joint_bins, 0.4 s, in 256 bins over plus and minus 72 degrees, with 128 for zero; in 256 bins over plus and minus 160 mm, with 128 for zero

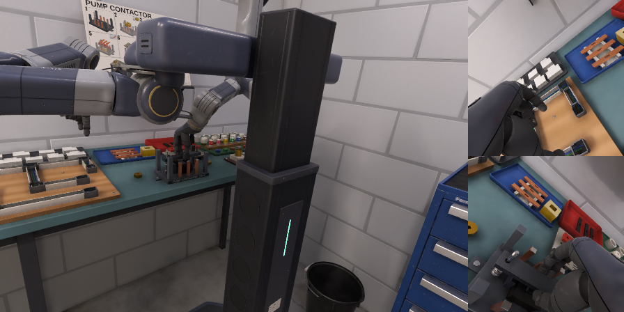R joints 8 95 -102 127 54 -97 120, 333 -6 78, 2 0 -100, 100 1 1, 18, tips 15 30 124, 24 63 126, 7 63 125, -9 41 58, -21 40 52. L joints 90 95 -72 127 81 -73 41, 395 297 183, 0 0 -100, -100 -1 0, 41, tips 15 -8 124, 15 -85 125, 6 -44 74, -10 -40 66, -22 -39 59. Torso joints 538. Base. Camera -472 450 390, 71 -63 -31, -63 -77 9

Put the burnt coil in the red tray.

130 137 144 128 143 124 122 10 128 128 128 128 128 128 128 128 128 127 129 127 128 128 128 128 128 128 128 128 128 128 109 128 128 128 128 128 128 128 128 128 128 128 128 128 128 128 128 128 128 128
